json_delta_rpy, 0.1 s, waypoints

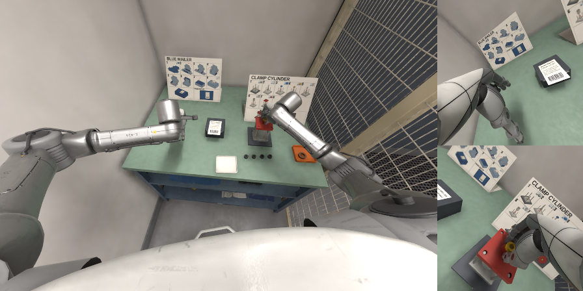R 681 -372 155, 0 0 -100, 100 -7 0, 18, tips 16 34 134, 26 68 135, 7 68 135, -11 46 60. L 643 81 209, 0 0 -100, -100 0 0, 104, tips 9 10 133, 25 -112 135, 6 -113 135, -11 -113 131. Base. Camera 129 -13 755, 57 -9 -82, -16 -99 0

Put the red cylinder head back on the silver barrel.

{"right": {"position": {"x": 0.6, "y": -0.3, "z": -15.0}, "rotation": {"roll": 0.1, "pitch": 0.2, "yaw": 0.0}, "grip": 0.03, "thumb": {"thumb_x": 0.0, "thumb_y": 27.0, "thumb_z": -10.0}, "index": {"index_x": -2.4, "index_y": -13.9, "index_z": -4.9}, "middle": {"middle_x": -1.3, "middle_y": -12.7, "middle_z": -6.1}, "ring": {"ring_x": 0.0, "ring_y": 0.0, "ring_z": -0.1}}, "left": {"position": {"x": -0.3, "y": 0.3, "z": 0.2}, "rotation": {"roll": 0.0, "pitch": -0.1, "yaw": 0.0}}, "base": {"forward": 0.0, "left": 0.7, "turn_left": 0.0}}
